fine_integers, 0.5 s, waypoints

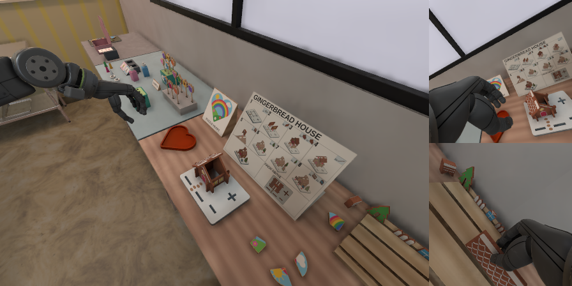R 202 -599 108, -5 -4 -100, 76 -65 -1, 3, tips 13 30 105, 18 46 106, 3 45 105, -11 41 103, -23 42 92. L 503 249 400, -2 -26 -97, -83 54 -13, 26, tips 13 -20 104, 18 -58 105, 3 -58 105, -11 -59 102, -23 -60 92. Base. Camera 132 6 703, 69 6 -72, 9 -100 0
20208,-59932,10762,28381,12990,-1023,312,1319,2980,10450,1827,4642,10589,302,4461,10494,-1088,4140,10261,-2328,4202,9163,50344,24941,40043,14048,-26309,3296,2575,1282,-2000,10402,1775,-5838,10540,336,-5833,10534,-1077,-5917,10232,-2348,-6042,9222,0,0,0

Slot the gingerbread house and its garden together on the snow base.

31489,-45057,14394,25689,19447,-1930,0,1219,4379,9950,1707,3839,10262,361,4280,10369,-1013,3862,10154,-2324,4286,9163,50362,24977,40027,14046,-26306,3303,2641,1276,-1995,10403,1778,-5832,10542,339,-5839,10531,-1081,-5922,10230,-2354,-6052,9222,-2,-4,4
